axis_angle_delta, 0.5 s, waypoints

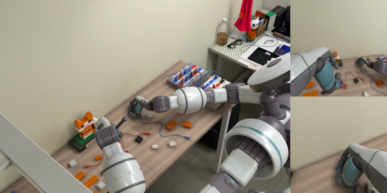R 862 89 0, 40 50 -76, 78 -63 0, 0, tips 25 43 133, 28 69 136, 9 56 79. L 637 401 277, 1 -58 -82, -100 0 -1, 6, tips 24 -39 133, 26 -77 135, 9 -54 93. Camera -244 1157 1560, 50 -54 -68, -74 -67 -1

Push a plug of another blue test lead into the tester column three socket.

right position: 0.0 0.0 2.8; rotation: -0.38 -0.87 0.30 0.1; gripper: 0.0; thumb: -0.1 0.4 -0.2; index: 0.1 -0.4 -0.2; middle: 0.0 0.0 0.0
left position: 0.0 0.0 0.0; gripper: 0.6; thumb: 0.0 0.0 0.0; index: 0.0 0.0 0.0; middle: 0.0 0.0 0.0
